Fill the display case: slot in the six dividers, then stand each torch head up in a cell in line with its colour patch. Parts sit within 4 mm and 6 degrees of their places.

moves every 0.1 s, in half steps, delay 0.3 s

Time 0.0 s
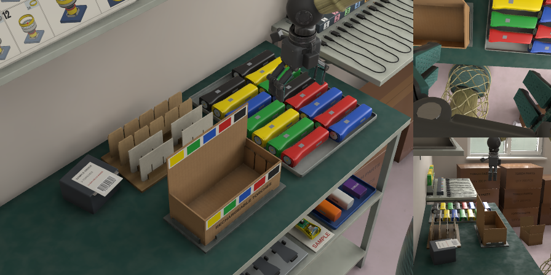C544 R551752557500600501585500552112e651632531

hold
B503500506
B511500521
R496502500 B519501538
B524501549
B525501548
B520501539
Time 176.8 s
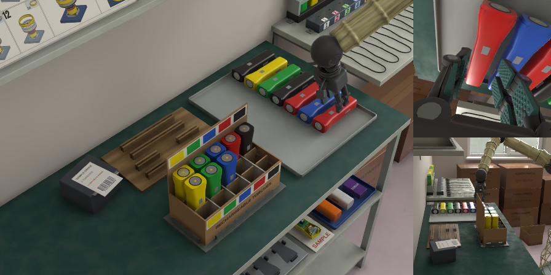C544 R590808613525594524431500572044e674691623

R500532500e488516504
R499518498
hold
hold
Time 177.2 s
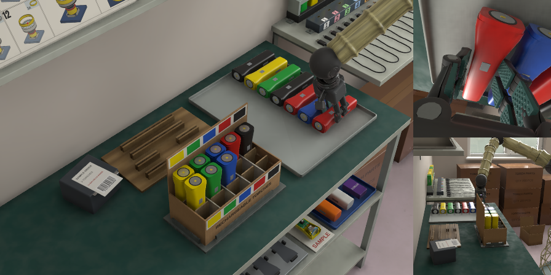C544 R591819612526594524431500572044e670694624

R500498500500500500488
hold
hold
hold
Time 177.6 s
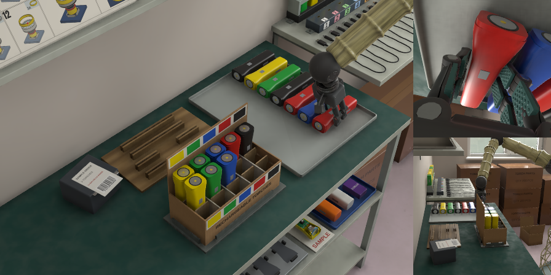C544 R591822612525594524431500572044e669695624

hold
R501498497500500500504
hold
hold
hold
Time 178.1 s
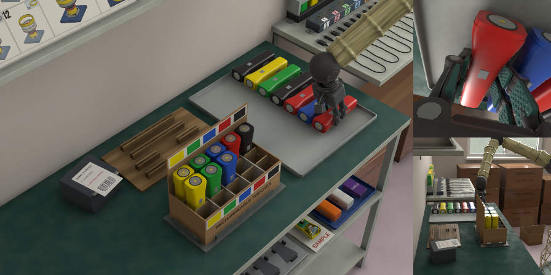C544 R591822612525594524431500572039e669695624

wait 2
R500500500
R500496500
R499484498
R499466498501500502500
R496440493502502504500e530476498
R489420483501504506500e537474497
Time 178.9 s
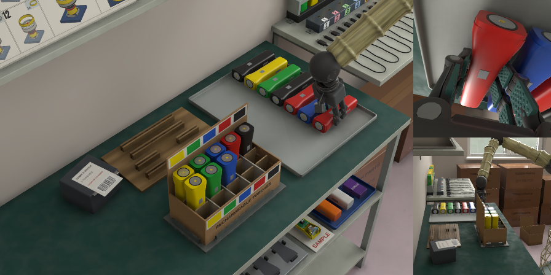C544 R591821613525594524431500572039e669695624

R470420459498512519500e534474496
R454430436500522531500e524476494
R442438422500526540500e517476494
R437442418500526543500e509478491
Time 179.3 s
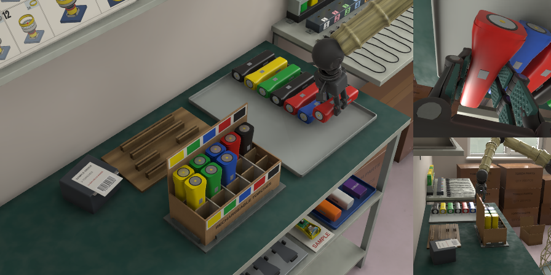C544 R589808610521595524433497574039e674691624

R439444417498526544500e503476487
R438444415499526546500e497474486
R436442416499526546500e488470481
R438444415498526544500e476468476
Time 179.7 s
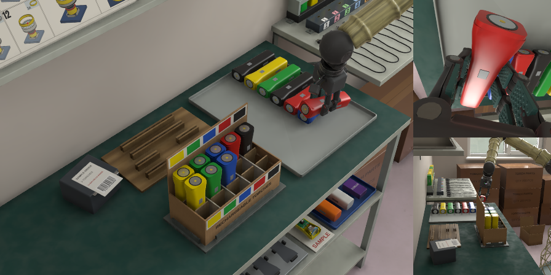C544 R577795593497598522451479585039e678685622

R439444417498528544500e468468474
R437444418499528546500e459468469
R440452423501526545500e451472467
R441460429501526545500e442478467
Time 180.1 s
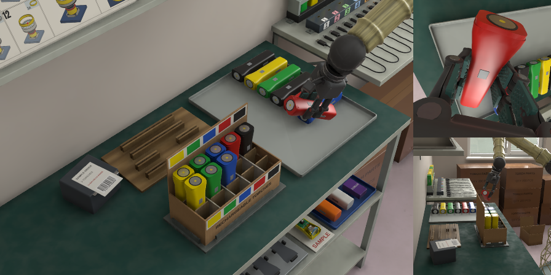C544 R564783575470592524478468592039e675679617

R442470435501526545500e433488467
R445480441501526545500e424496467
R447490446499526546500
R448498452499526546500
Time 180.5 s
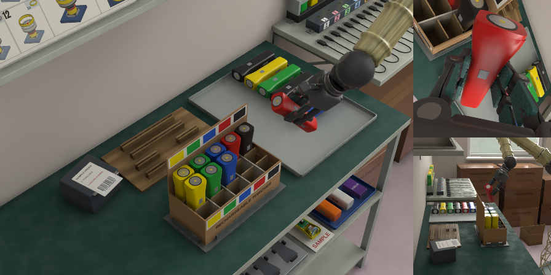C544 R551772560447578533509466594039e665672610

R450506460501526545500
R452512464501526545500
R452514464501526545500
R453514466501528545500
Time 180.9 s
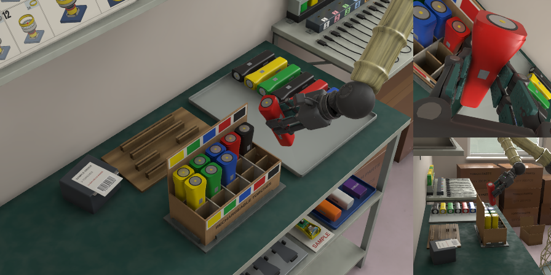C544 R541770550434561543534473590039e647673602

R456514467500528543500
R458514467500524540500e406552445
R469510475500518531500e431540453
R481508485500512522500e454512454
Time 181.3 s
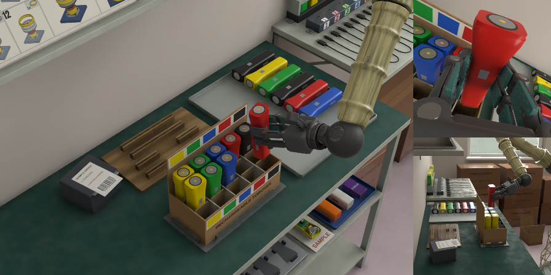C544 R530773541427535559560492579039e625680591

R491502491501506511500
hold
hold
hold
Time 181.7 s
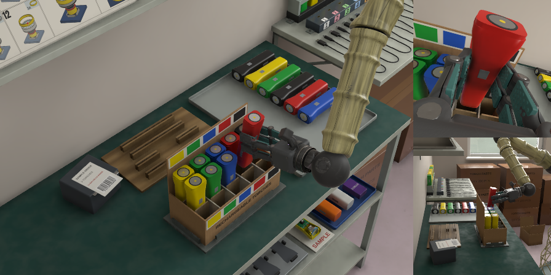C544 R524776537429520567569506572039e610687580

hold
R496506505
R492514511501500502500
R493520508
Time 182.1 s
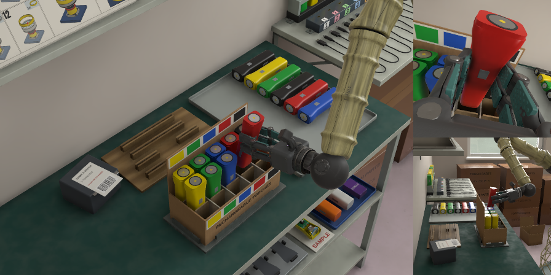C544 R524776536429520568570505571039e609687578

R498520501
R504516495
R506516495499500498500
R500522500495500494500
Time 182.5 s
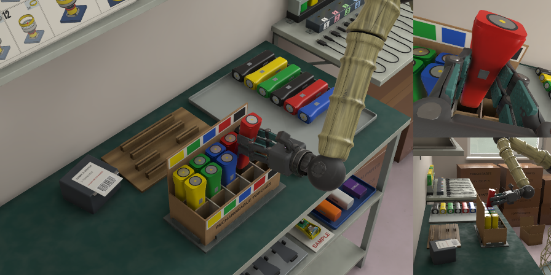C544 R522779538429519568570506571039e608689578

R490530507490500489500
R487540509488500486500
R488548506490500485500
R489552501498500487500e485530501
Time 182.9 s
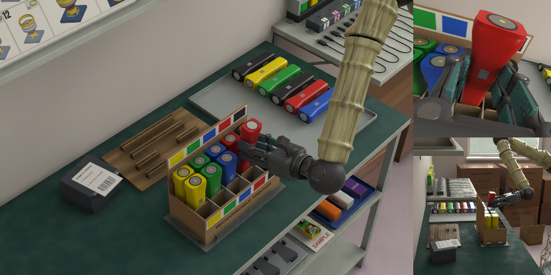C544 R522783538430523567570506571039e606691578

R494548496503500492500
R497528495503500496500
R499508498
hold
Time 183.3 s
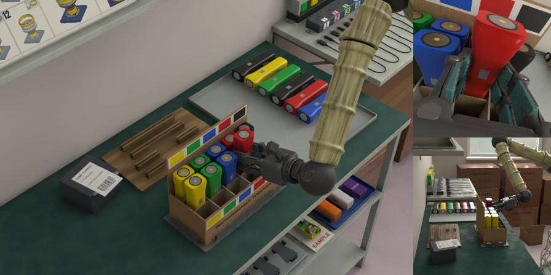C544 R520794539433533566571501571039e605696580

hold
R499500498500500500510
R499498498500500500505
R502498499
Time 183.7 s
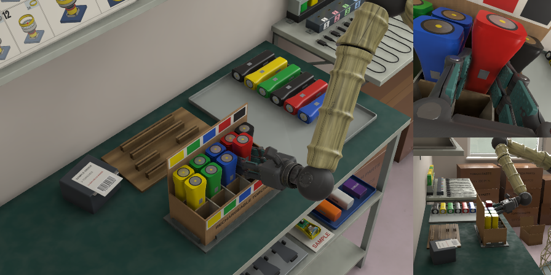C544 R520796539433533567571500571039e603698578

hold
R500500500502500499506
hold
R499500498500500500500
